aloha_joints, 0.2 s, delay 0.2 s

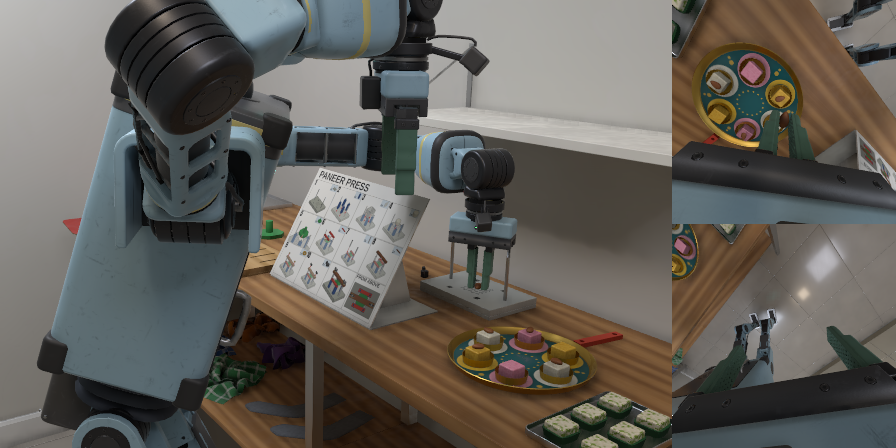R joints 16 121 39 121 -44 99 -133, 290 -320 442, 0 0 -100, 0 -100 0, 110. L joints 105 21 -87 88 87 -92 -51, 506 72 168, -1 0 -100, -88 48 1, 14. Torso joints 469. Base. Camera 162 -1164 603, 6 96 -25, 100 -6 2
[1.825, 0.366, -1.519, 1.540, 1.521, -1.600, -0.896, 0.12, 0.276, 2.118, 0.689, 2.116, -0.770, 1.736, -2.315, 1.00, 0.469, 0.000, 0.000, 0.000]

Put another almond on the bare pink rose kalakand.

[1.736, 0.134, -1.593, 1.147, 1.451, -1.466, -1.046, 0.11, 0.279, 2.118, 0.691, 2.116, -0.768, 1.738, -2.313, 1.00, 0.469, 0.000, 0.000, 0.000]
